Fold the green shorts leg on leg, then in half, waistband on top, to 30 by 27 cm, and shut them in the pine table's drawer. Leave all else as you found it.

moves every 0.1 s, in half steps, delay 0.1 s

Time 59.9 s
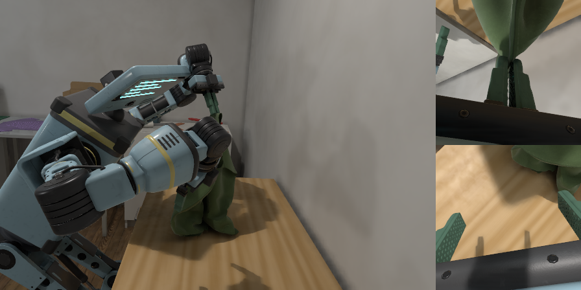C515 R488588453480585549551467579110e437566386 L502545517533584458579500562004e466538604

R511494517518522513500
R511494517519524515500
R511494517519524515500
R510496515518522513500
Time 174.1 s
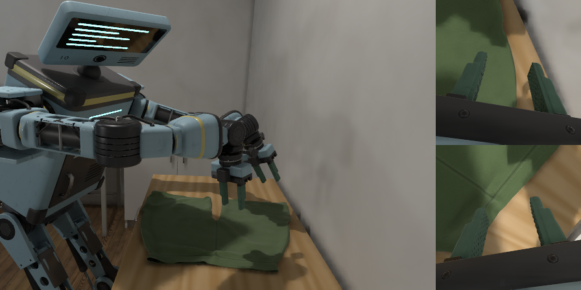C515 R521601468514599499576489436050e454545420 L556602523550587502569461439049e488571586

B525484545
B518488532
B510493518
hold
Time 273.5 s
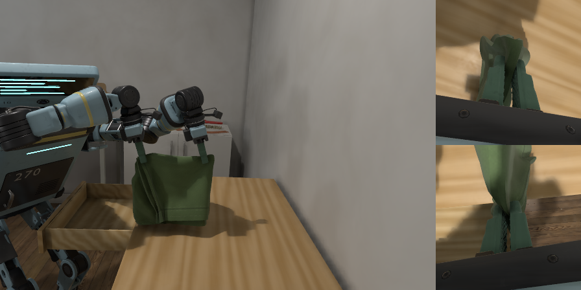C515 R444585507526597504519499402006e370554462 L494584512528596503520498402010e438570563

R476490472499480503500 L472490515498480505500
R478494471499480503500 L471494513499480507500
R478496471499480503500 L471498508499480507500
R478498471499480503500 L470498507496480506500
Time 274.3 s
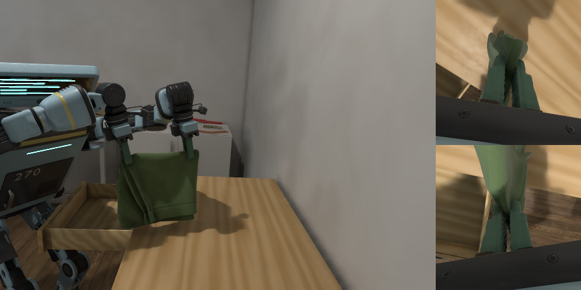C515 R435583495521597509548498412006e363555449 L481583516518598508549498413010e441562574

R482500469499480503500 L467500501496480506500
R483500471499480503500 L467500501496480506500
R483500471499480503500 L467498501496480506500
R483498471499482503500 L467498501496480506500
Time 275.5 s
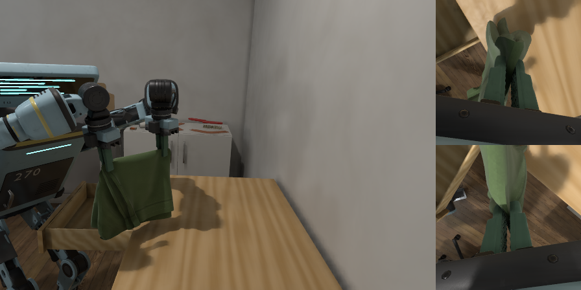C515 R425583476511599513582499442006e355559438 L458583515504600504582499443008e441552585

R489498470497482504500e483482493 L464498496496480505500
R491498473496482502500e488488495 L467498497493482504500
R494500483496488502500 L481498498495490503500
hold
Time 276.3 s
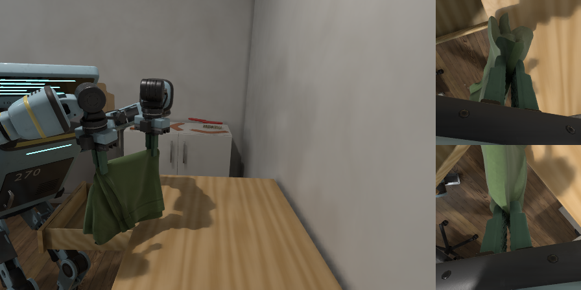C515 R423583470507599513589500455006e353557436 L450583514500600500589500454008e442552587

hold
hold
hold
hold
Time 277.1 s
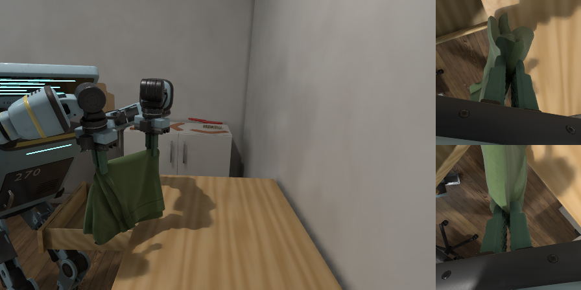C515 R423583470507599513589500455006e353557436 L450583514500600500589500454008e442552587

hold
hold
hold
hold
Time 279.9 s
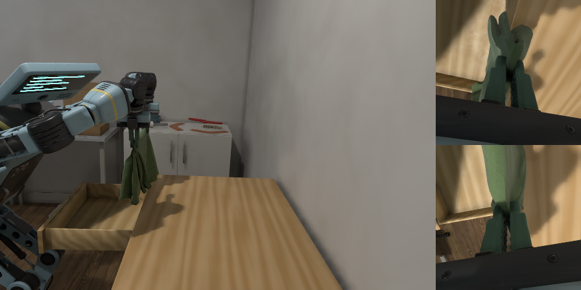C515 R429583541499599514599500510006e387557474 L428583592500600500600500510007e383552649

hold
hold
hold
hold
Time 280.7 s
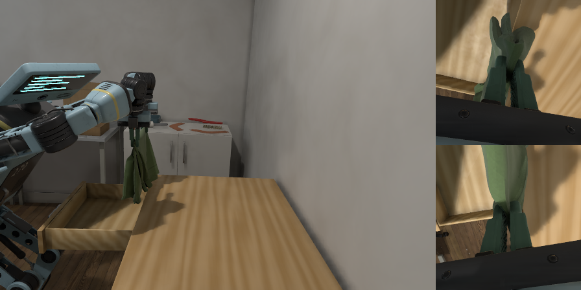C515 R429583543499599514599500511006e389557476 L427583594500600500599500511007e380552651

R500500500500500500500 L500500500
hold
hold
hold
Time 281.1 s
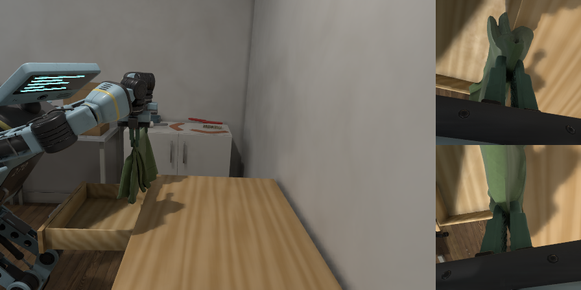C515 R429583543499599515599500512006e389557476 L426583594500600500599500511007e380552651

hold
hold
hold
hold
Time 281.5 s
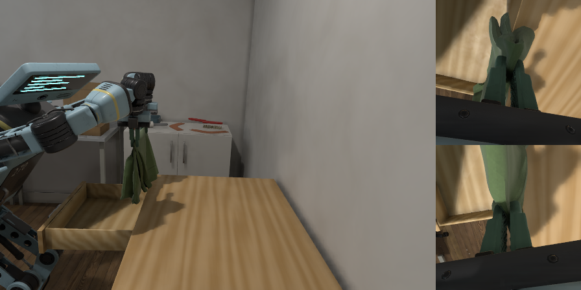C515 R429583543499599515599500512006e389557476 L426583594500600500599500511007e380552651

hold
hold
hold
hold
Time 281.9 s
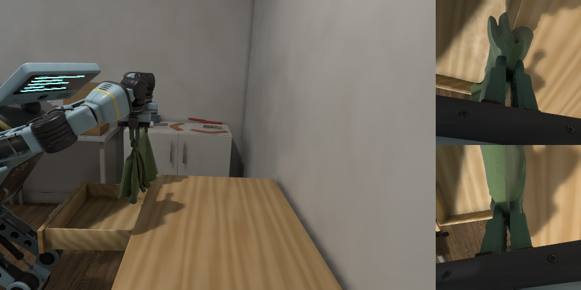C515 R429583543499599515599500512006e389557476 L426583594500600500599500511007e380552651

hold
hold
hold
hold
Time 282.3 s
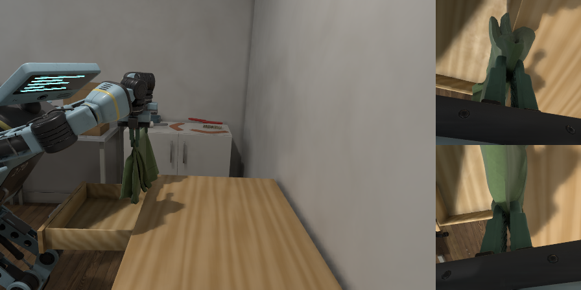C515 R429583543499599515599500512006e389557476 L426583594500600500599500511007e380552651

hold
hold
hold
hold
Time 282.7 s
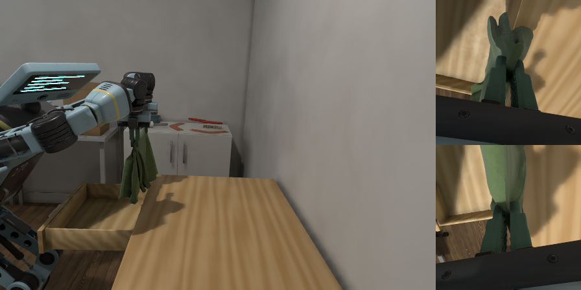C515 R429583543499599515599500512006e389557476 L426583594500600500599500511007e380552651

hold
hold
R479504499497500499500 L481502498504500500500
R461508498496502500500 L460506496507500501500
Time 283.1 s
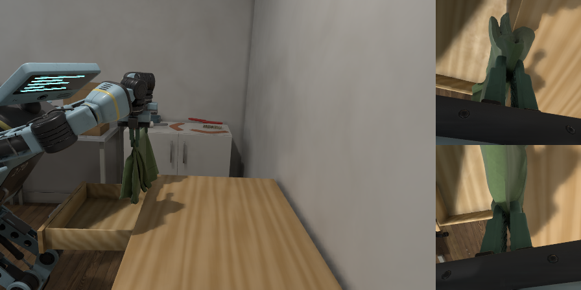C515 R428583543499599514599500512006e389557476 L426583594500600500599500511007e380552651

R460512496496502500500 L459508494506500499500
R470518498495502498500 L468514494506500499500
R481524498496500500500 L480520497507500501500
R490528498496500500500 L490526498510500502500
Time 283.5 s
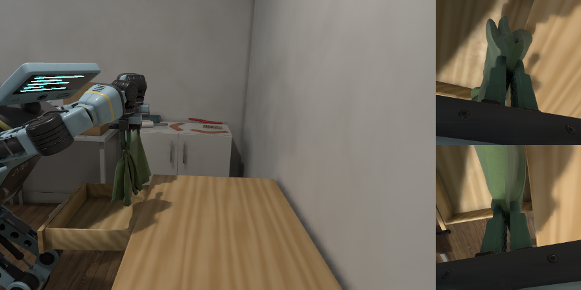C515 R420586542500599511599499510006e388558472 L418586593500600506599499511007e379552653

R495534498496500500500 L495534498507500501500e504504495
R496540497496500500500 L495540498507500501500
R497542499 L497542499507500501500
R499542498496500500500 L499542498507500501500
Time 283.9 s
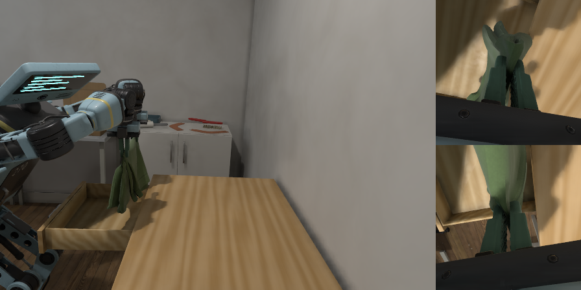C515 R419594542500600508599499510006e388561470 L416594592499599512599499511007e380554652

R502540499 L502540499506500499500
R503538501 L504538500506500499500
R506538499497498499500 L507538501505500502500
R509536500496498500500 L510538502505500502500
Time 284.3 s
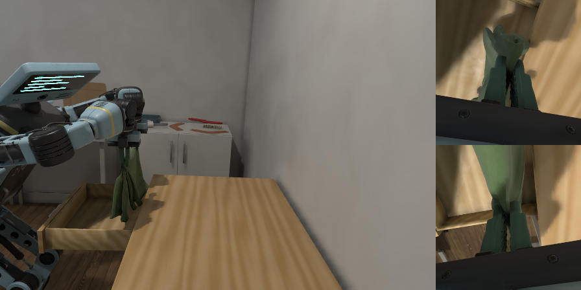C515 R420603542500600506599500510006e389565470 L417603592499599517599499510007e382557651

R512536501496500500500 L513538503506500499500e507512492
R512534501 L512536501506500499500e506508490
R509522500 L507520501
hold
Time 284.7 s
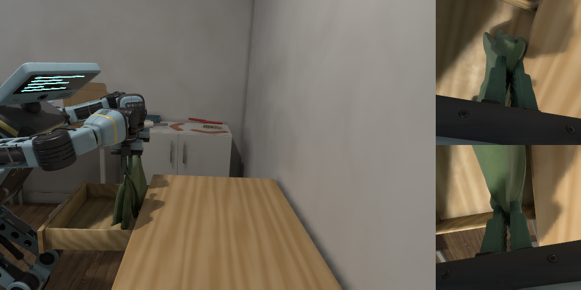C515 R422611542500600504599500511006e390569471 L419611592499598521599499510007e383561649

hold
hold
hold
hold
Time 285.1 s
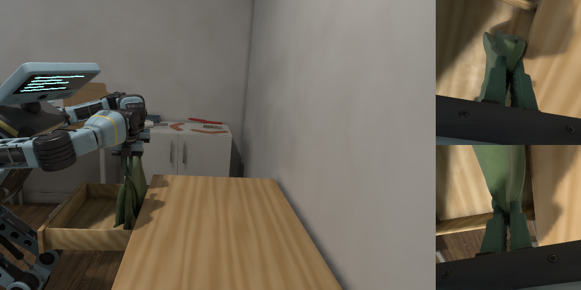C515 R422611542500600504599500511006e391569471 L420611592499598521599499510007e384561649

hold
hold
hold
hold
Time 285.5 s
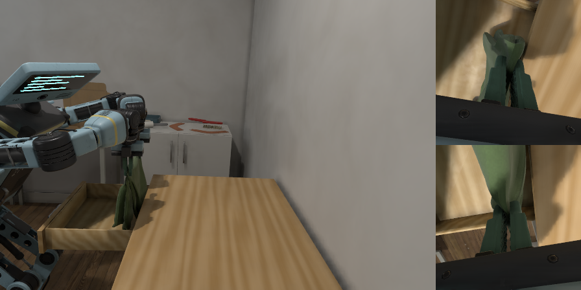C515 R422611542500600504599500511006e391569471 L420611592499598521599499510007e384561649

hold
hold
hold
L500500500
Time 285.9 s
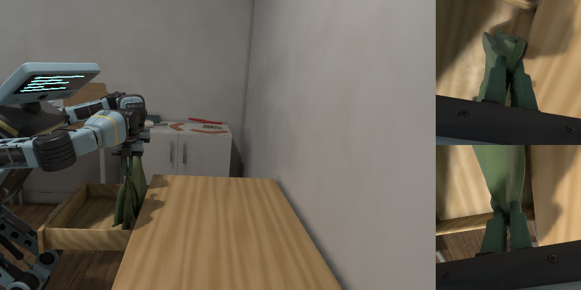C515 R422611542500600504599500511006e391569471 L420611592499598521599499510007e384561649

hold
hold
hold
hold
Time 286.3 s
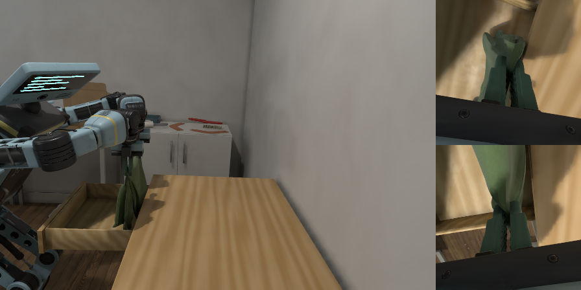C515 R422611542500600504599500511006e391569471 L420611592499598521599499510007e384561649

hold
hold
hold
hold
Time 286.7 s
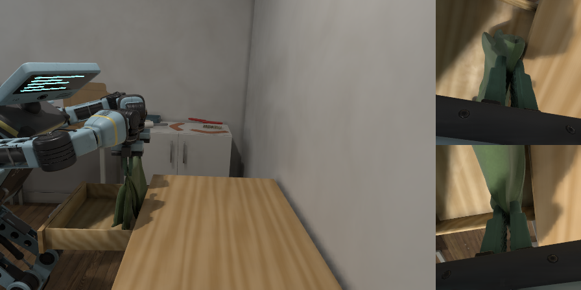C515 R422611542500600504599500511006e391569471 L420611592499598521599499510007e384561649

hold
R518500500498500501500 L519500502
R536502500 L537502501
R534506501 L534506501
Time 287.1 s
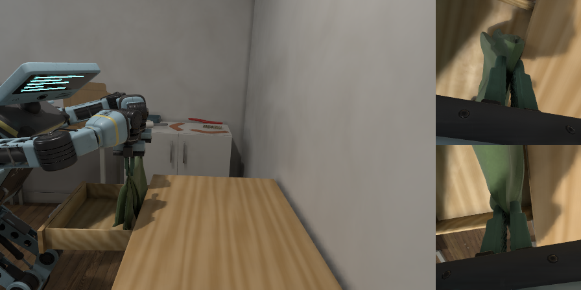C515 R425611542500600504599500510006e391569472 L422611593499598521599499510007e384561649

R520510499 L521510501
R506518499 L505518502
R496528500 L496526500
R486524498 L487524500
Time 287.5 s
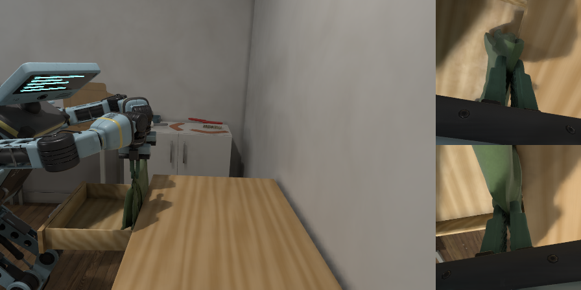C515 R429615543499600504599500510006e392571474 L426615593499598521599499510007e385563647

R480514497 L482514500
R474508498e495494487 L473508500
R468506499 L468506499e496494509
R463502499 L463504499
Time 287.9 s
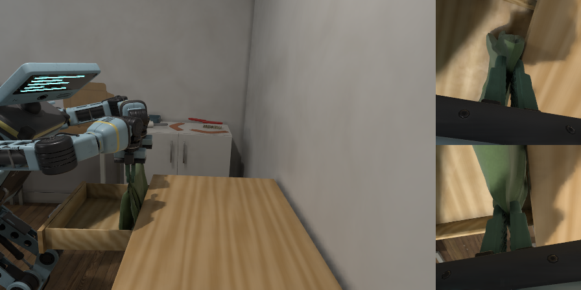C515 R424618542500600503599500510006e391572471 L421618592499598521599499510007e385565649

R462504497 L463502499
R463506499 L463504499
R463506499 L465506498
R465504498 L465504498
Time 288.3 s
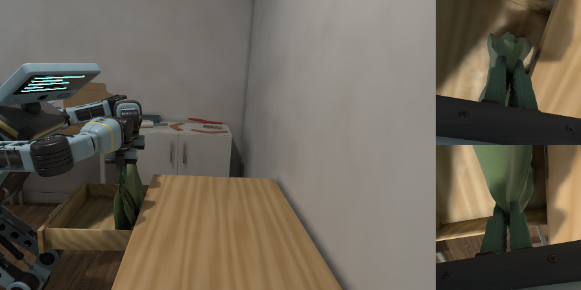C515 R416619542500600503599500510006e390572468 L413619592499598521599498510007e384564652

R465504498 L463504499
R466504499 L466506499
R469506500 L469506500
R475508499 L475508499
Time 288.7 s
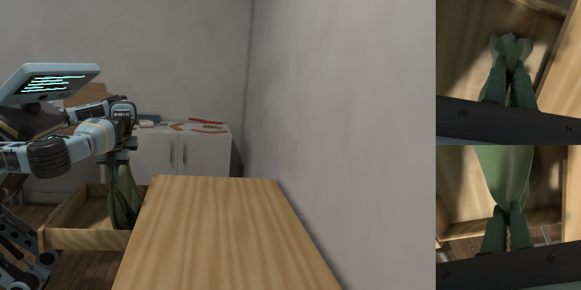C515 R408620541500600503599500510006e389572465 L406621592499598521599498510007e383565654

R479510498 L479510498e497494504
R481516498 L481516498
R484522499 L484522499
R487528500 L487528500
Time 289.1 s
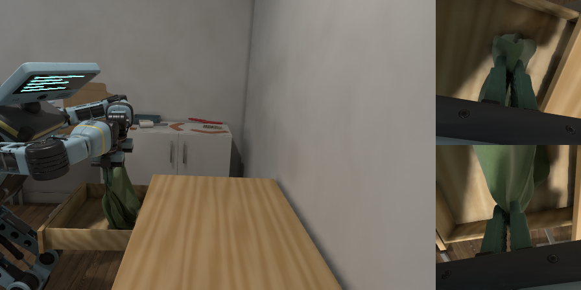C515 R403624541500600503599500510006e389573464 L401624591499598521599499510007e382565655

R488532499 L488532499
R490538498 L493536499
R495538498 L494536501
R497522499 L498522501
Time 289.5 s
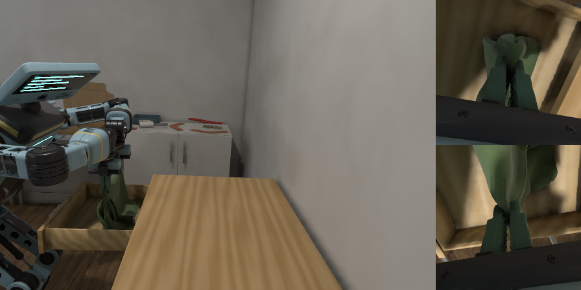C515 R401631541500600503599500510006e389577463 L399631591499598521599499510007e383568655

L500508500
hold
R500500500
hold
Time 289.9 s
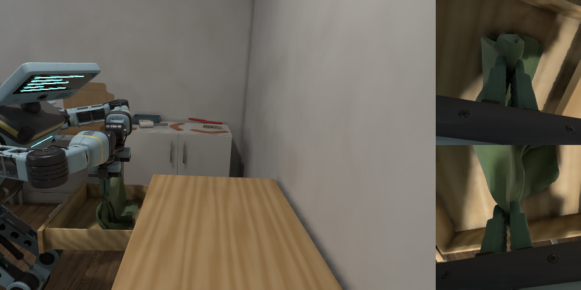C515 R401633541500600503599500510006e389579463 L398633591499598520599499510007e383570655

hold
hold
R490510498497498499500 L491508500
R479520499 L479518499
R476524501500500500500 L475524499
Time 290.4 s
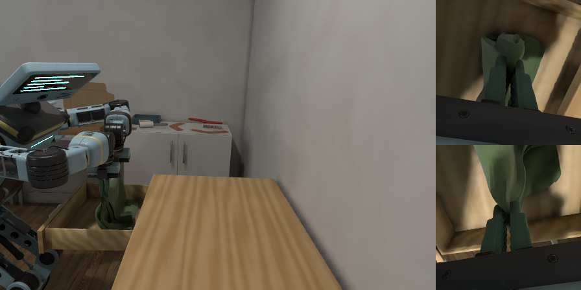C515 R400634541500600502599500511006e389579463 L397634591499598520599499510007e383571655

R478524500 L478524500
R479524498 L478524500
R477524498 L478522500502498499500
R477524498e499504498 L477522498
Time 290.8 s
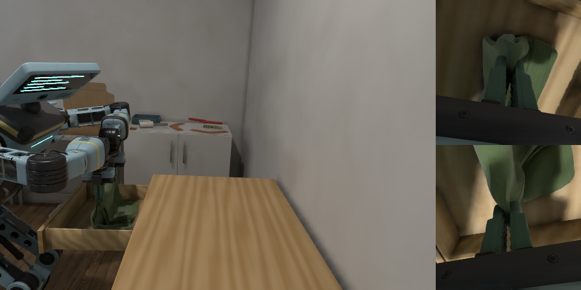C515 R395640541500600503599500511006e389582462 L392640591499598521599499510007e384573656

R477522498 L477522498
R478522500500498500500 L478524500
R478524500 L478524500
R477524498 L479524499e502504499
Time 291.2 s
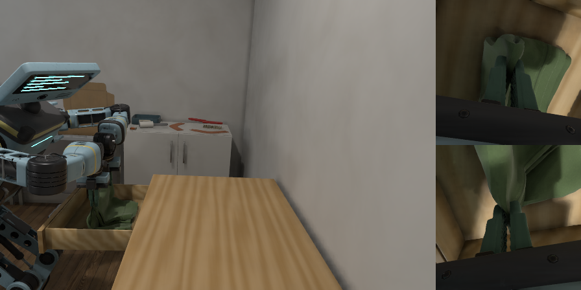C515 R390645541500600503599500511006e389584462 L387645591499598521599499511007e384576655

R479524498 L479522499498500501500
R479522498 L477522498
R478522500 L478524500
R478524500 L479524499
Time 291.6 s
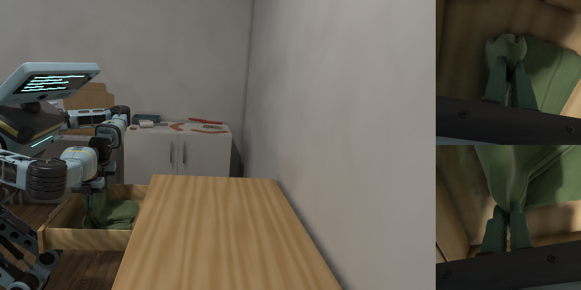C515 R385650540500600503599500511006e388587462 L382650590499598520599499511007e385578655

R477524498 L479524499
R477524498 L477524498
R477524498 L477522498497500499500
R477522498 L477522498
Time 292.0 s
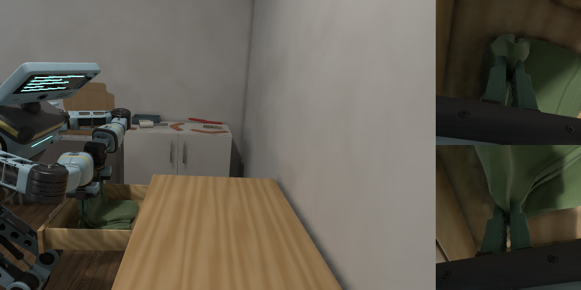C515 R380655540500600503599500511006e388591462 L377655590499598520599499511007e385582654

R475522499 L475524499
R477522498 L477522498498500501500
R477522498 L478522500
R475522499 L478522500
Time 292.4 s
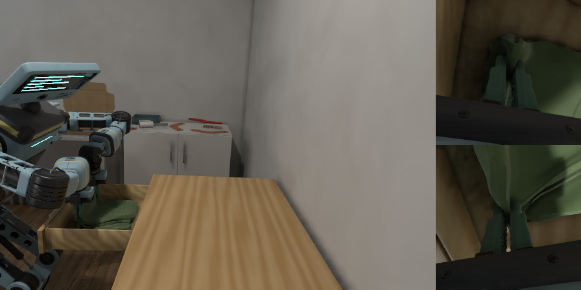C515 R375660540500600503599500511006e388594463 L372660590499598518599499511007e385586653

R475522499e502510508 L477520498
R475520499 L474520498497500499500
R474516498 L475518499
R484510499 L484510499
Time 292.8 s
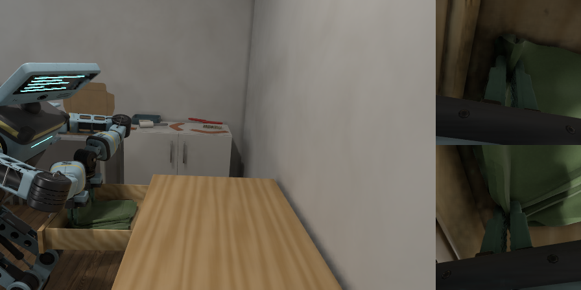C515 R369665539500600503599500511006e388597464 L366665590499598517599499511007e386590652

hold
hold
hold
R499500498500500500508 L498500501501500502507
hold
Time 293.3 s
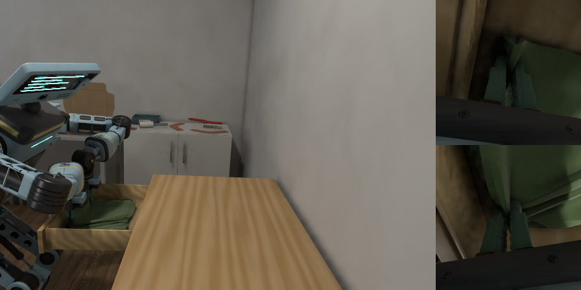C515 R368666539500600503599500511006e388599464 L365665589499598517599499511007e386591652

R500500500
L502500499500498500497
hold
L500502500
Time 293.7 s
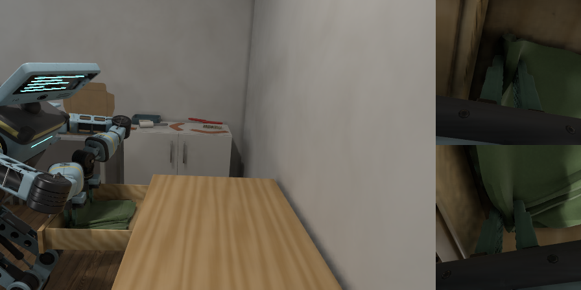C515 R368666539500600503599500511014e388599464 L365665589499598518599499511012e386591652

hold
hold
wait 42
R500500500500500500507 L500500500500500500509
hold
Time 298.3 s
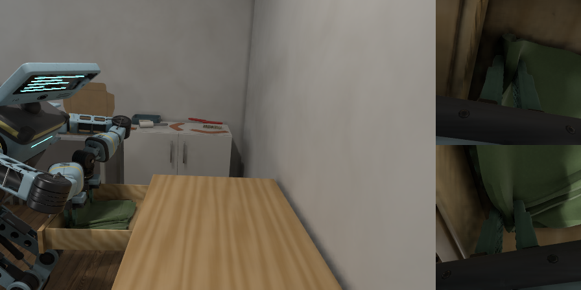C515 R368666539500600503599500511014e388599464 L365665589499598518599499511012e386591652

hold
hold
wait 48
R500490500 L500490500
R500474500 L500474500e502476499
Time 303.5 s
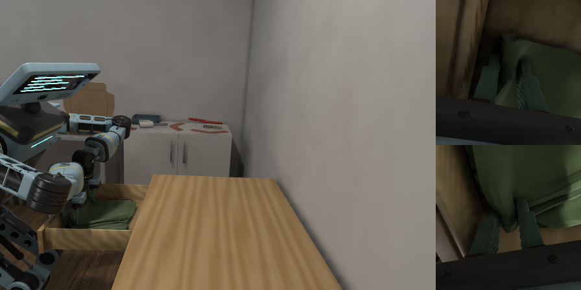C515 R368666539500600503599500511021e388599464 L365665589499598518599499511021e386591652

R500462500 L501462502
R500458500500502500500 L500458500
R502458499 L500458500
R502458499 L500458500
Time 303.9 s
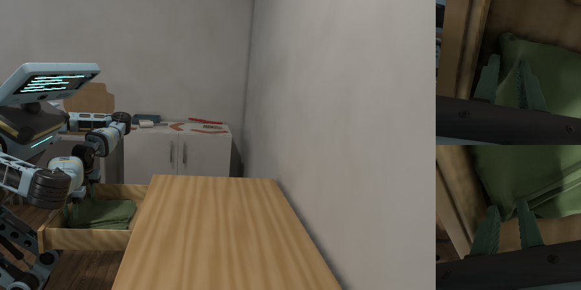C515 R368658539500600503599499511021e389594464 L365658590499598518599499511021e386586652

R502456499501500502500 L500458500
R502458499 L502458499
R503458501 L503460501
R505460502e502464499 L505460502
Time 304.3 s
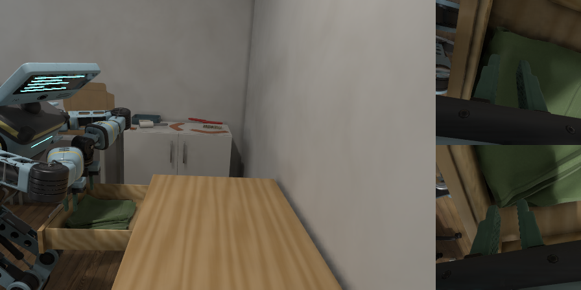C515 R368649539500600503599500510021e389589463 L365649590499598518599499511021e385580653

R507460501e500466500 L509460500
R512460501 L512460501
R514460502 L513460500
R519460502 L516462501
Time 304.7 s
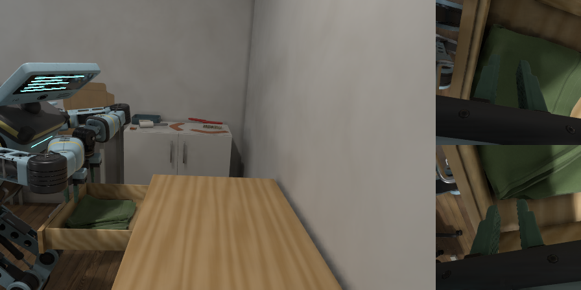C515 R370640539500600503599500511021e389582462 L367640590499598518599499511021e384574655

R514470502 L514472502
L507486501
R502498499
hold
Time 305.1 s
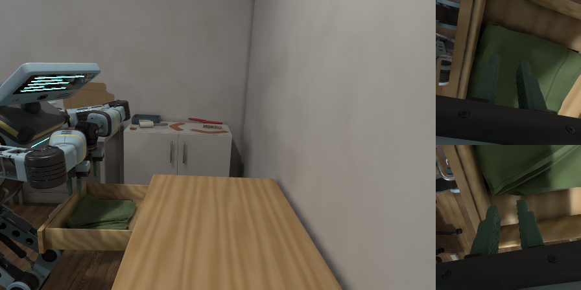C515 R372634539500600503599500511021e388579462 L370634590499598518599499511021e383571656

R500500500
B496502500
B486506500
B472513500
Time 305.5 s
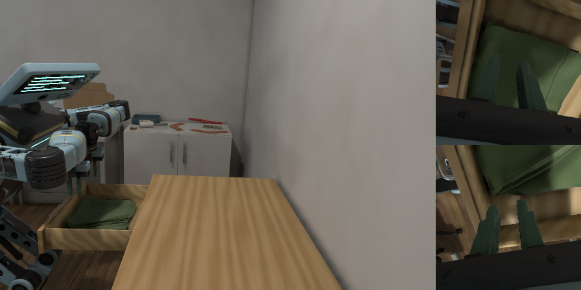C515 R372634539499600503599500511021e388579462 L369634590499598518599499511021e383571656

B459518500
B452521501
B452522501
B457520500
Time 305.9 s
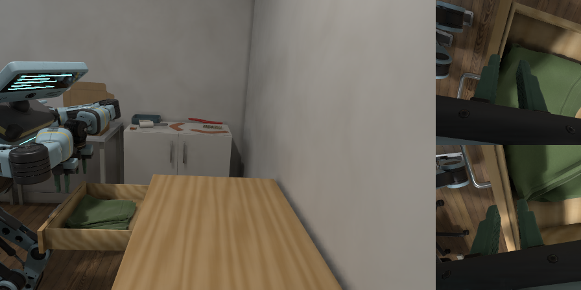C515 R356634546500600503599500511021e372579469 L353634597499598518599499511021e366571663

B468514500
B482508500
hold
hold
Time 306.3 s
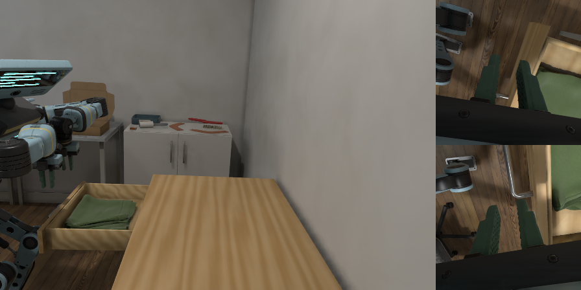C515 R340633553500600503599500511021e357579475 L337634603499598518599499512021e351571669

hold
hold
hold
hold
